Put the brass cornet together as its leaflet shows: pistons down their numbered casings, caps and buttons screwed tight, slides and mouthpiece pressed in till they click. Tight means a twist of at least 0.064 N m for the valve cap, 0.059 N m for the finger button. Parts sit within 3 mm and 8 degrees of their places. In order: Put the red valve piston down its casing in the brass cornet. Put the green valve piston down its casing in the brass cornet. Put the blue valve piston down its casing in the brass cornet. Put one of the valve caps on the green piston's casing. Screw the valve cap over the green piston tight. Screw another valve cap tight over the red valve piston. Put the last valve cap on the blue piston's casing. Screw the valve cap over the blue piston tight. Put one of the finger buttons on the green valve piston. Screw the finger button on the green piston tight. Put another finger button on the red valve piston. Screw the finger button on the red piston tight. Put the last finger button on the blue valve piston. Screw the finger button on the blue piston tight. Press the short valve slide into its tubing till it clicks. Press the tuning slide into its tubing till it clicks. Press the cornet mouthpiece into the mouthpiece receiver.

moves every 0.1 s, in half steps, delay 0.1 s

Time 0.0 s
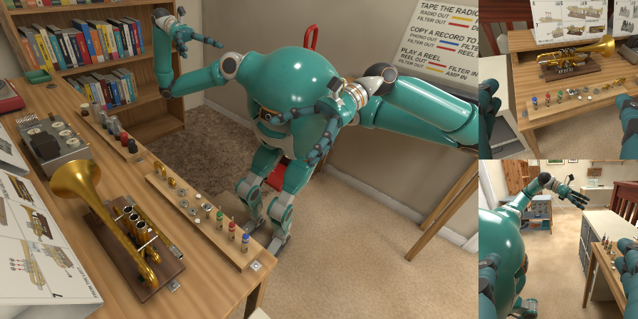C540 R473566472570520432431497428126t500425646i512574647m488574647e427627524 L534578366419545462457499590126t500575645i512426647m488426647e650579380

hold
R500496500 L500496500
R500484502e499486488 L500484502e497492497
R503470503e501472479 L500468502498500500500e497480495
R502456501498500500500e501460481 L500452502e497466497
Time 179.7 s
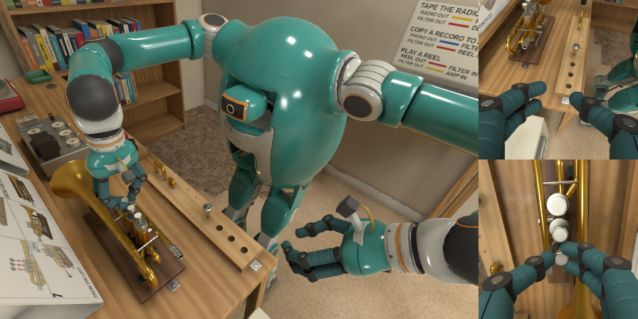C540 R447607342500600501428500431006t500488645i512510646m488513647e418557411 L531595311437564543556500583027t500521646i512479647m488474647e632556326

R502500500500538500500
R500500500500536500500
R500500500500536500500
R500500500498538500500t500512495m500488495
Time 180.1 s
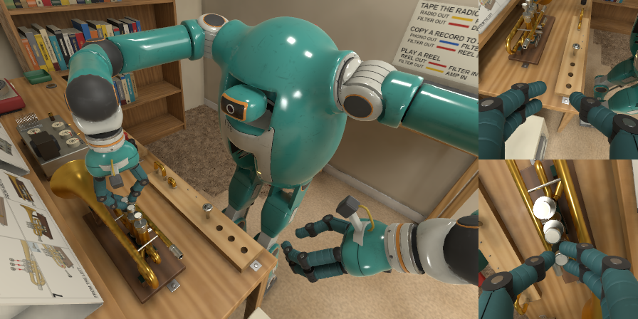C540 R447607342500600501412501453005t500489645i512509646m488513647e418557411 L531595311437564543556500583027t500521646i512479647m488474647e632556326

R500500500499536502500t500513494i500492497m500486494
R500500500500522500500t500515493i500491496m500485493
Rm500485494
Ri500492497
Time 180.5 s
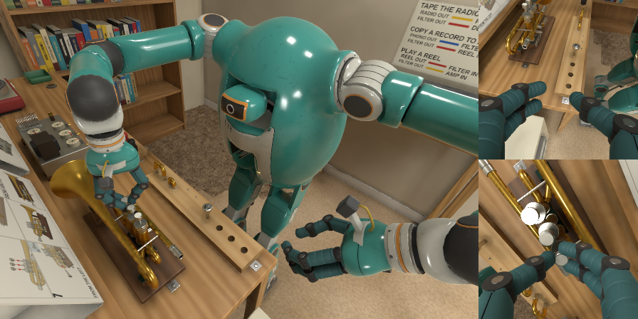C540 R447607342500600500404500472004t500489645i512508646m488513647e418558411 L531595311437564543556500583027t500521646i512479647m488474647e632556326

hold
Rt500511496i500494498m500489496
R500498500t500504499i500498499m500496499
R500496500t500499500i500501500m500501500
R500486502t500498500i500502500m500502500
R500474502t500497499i500503499m500503499
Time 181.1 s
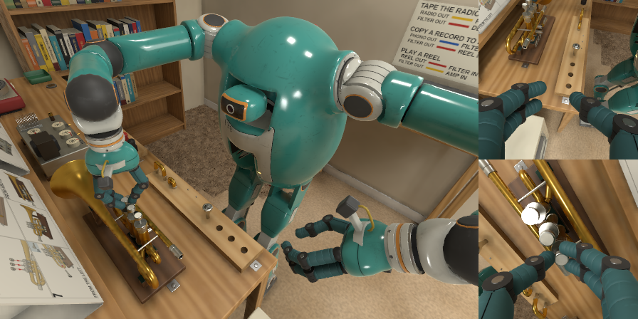C540 R447606342500600500404501472008t500487646i512510647m488515648e418557410 L531595311437564543556500583027t500521646i512479647m488474647e632556326

R500464502t500496499i500504499m500503499
R500466500t500491500i500511500m500508499
R500478498t500491501m500506500
Ri500508501
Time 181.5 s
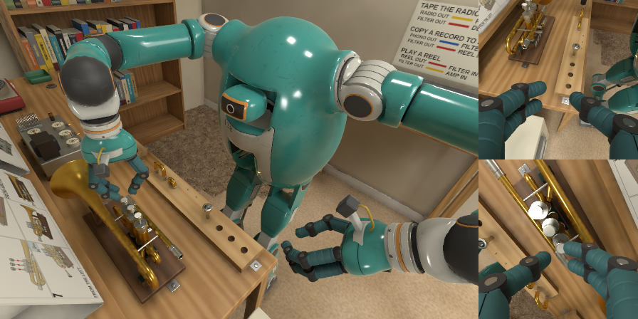C540 R447600342500600500404500472019t500482645i512516646m488519646e419555410 L531595311437564543556500583027t500521646i512479647m488474647e632556326

R500500500t500497500
hold
hold
B498503498
B495507494
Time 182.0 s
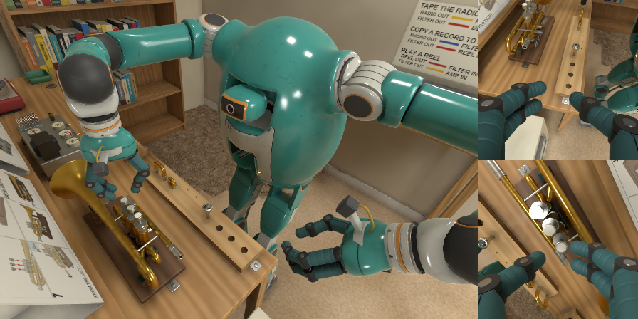C540 R447600342500600500404500472027t500477645i512522647m488522647e419554410 L531595311437564543556500583027t500521646i512479647m488474647e632556326

B491513488
B488519484
B485524480
B483527477
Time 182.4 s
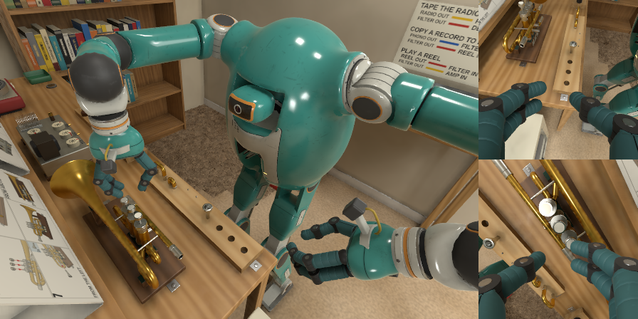C540 R452600344501600500403501477027t500477645i512522647m488522647e427554414 L535595310439564546560500580027t500521646i512479647m488474647e636556320

B481530474
B479533471
B477536469
B476537468
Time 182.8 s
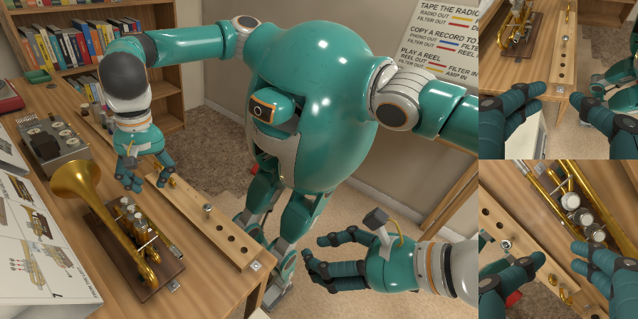C540 R460600348501600500401501484027t500477645i512522647m488522647e438554418 L540595307442564550565500576027t500521646i512479647m488474647e641556311

B476538468
B477537469
B478535470
B479533471
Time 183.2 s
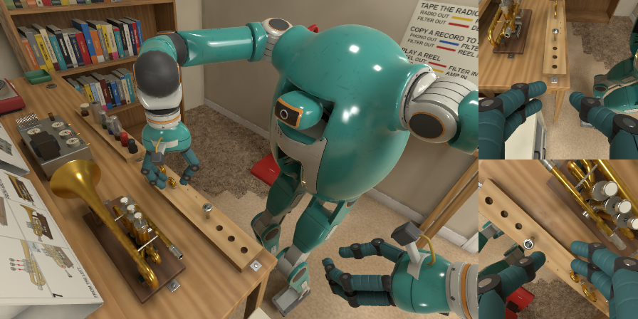C540 R472600350500600500400500493027t500477645i512522647m488522647e457554423 L548595303447564556572500569027t500521646i512479647m488474647e648556297

B480531473
B483527477
B485523481
B488518484
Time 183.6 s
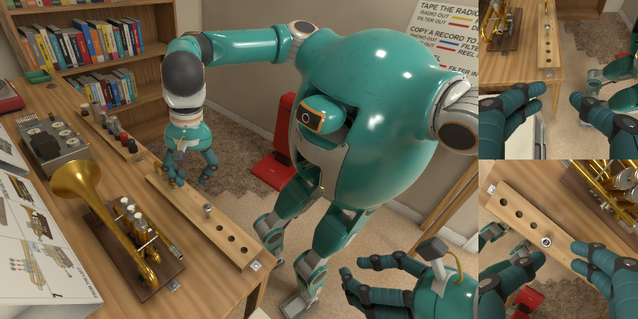C540 R481600352500600500400500501027t500477645i512522647m488522647e472554425 L553595299452564559577500563027t500521646i512479647m488474647e653556285

B492513488
B495508493
hold
hold
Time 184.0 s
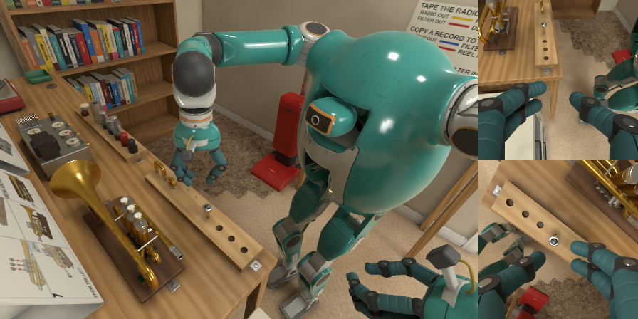C540 R485600352500600500400500504027t500477645i512522647m488522647e479554426 L555595297453564561579500561027t500521646i512479647m488474647e655556279

hold
hold
hold
R496504507504492501500
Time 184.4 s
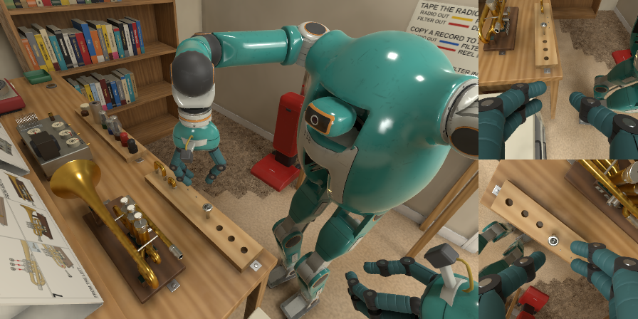C540 R485600353500600500400500504027t500477645i512522647m488522647e479554426 L555595297453564561579500561027t500521646i512479647m488474647e655556279

R488508519507484502500
R481512530509476504500e495488514
R476514535514470505500e494476516
R474516537514468507500e496480516
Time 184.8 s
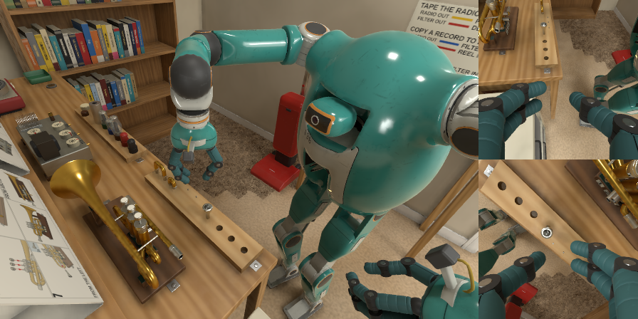C540 R482602357498600506401498490027t500477645i512522647m488522647e479553428 L555595297453564561579500561027t500521646i512479647m488474647e655556279

R475518539516466506500
R473516540516464506500
R473520542516466506500e494488518
R475518539516466506500e495476520
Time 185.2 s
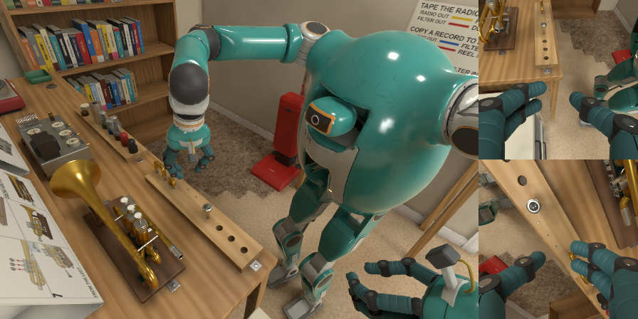C540 R476606366490598515407496464027t500477645i512522647m488522647e478551431 L555595297453564561579500561027t500521646i512479647m488474647e655556279

R476516537516466504500e496482517
R480516534516466504500
R481520530516466506500
R481524530516466506500
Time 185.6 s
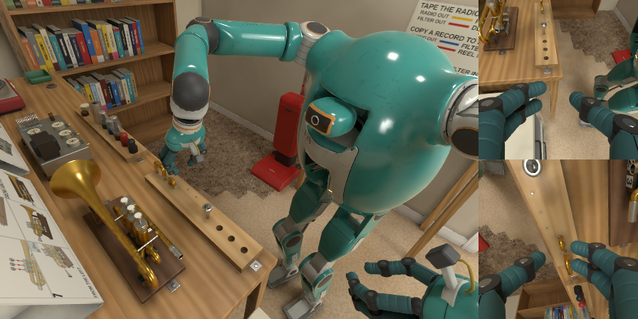C540 R471609374481595523419497441027t500477645i512522647m488522647e477548435 L555595297453564561579500561027t500521646i512479647m488474647e655556279

R479532532514470505500
R472550538507482504500
R465566542502494501500
R471566534
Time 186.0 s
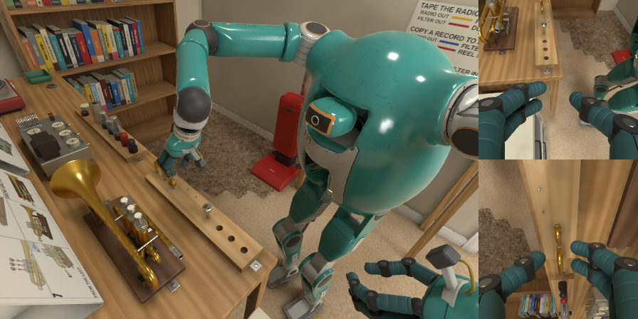C540 R465618381473593526431500428027t500477645i512522647m488522647e476550439 L555595297453564561579500561027t500521646i512479647m488474647e655556279

R481552521500500500500
R490528511
R497510503
hold
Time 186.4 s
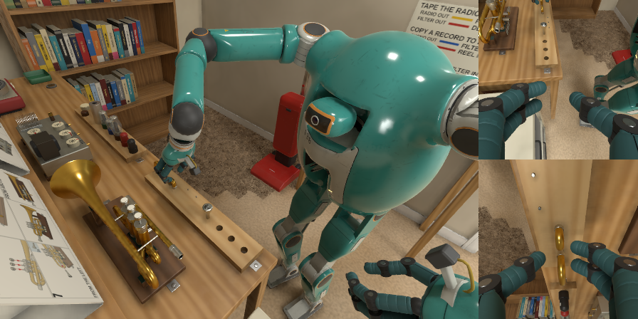C540 R461627385473593526431500428027t500477645i512522647m488522647e475556443 L555595297453564561579500561027t500521646i512479647m488474647e655556279

hold
R498518500498498500500
R496536501
R493546504
R489542507499500502500e502516500
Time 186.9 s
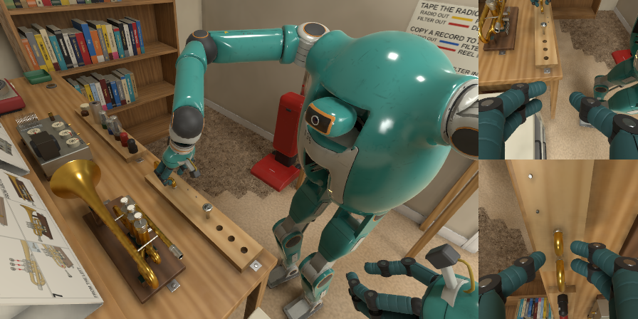C540 R461631385473593525431499427027t500477645i512522647m488522647e476558444 L555595297453564561579500561027t500521646i512479647m488474647e655556279

R490534509
R493522506
R497512503
R498504500
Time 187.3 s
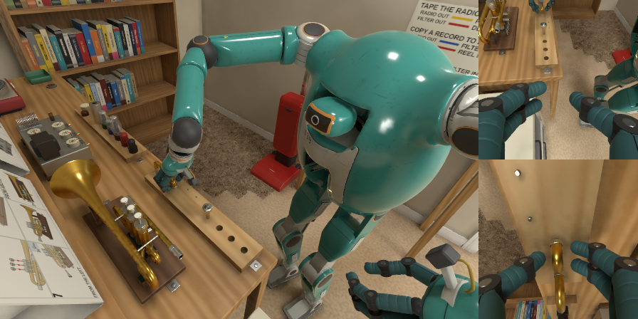C540 R459639387472593524431498427027t500477645i512522647m488522647e476561444 L555595297453564561579500561027t500521646i512479647m488474647e655556279

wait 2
Rt500504500i500496500m500496500
Ri500495500m500495500
Rt500504500m500495500
Rt500504500i500495500m500495500
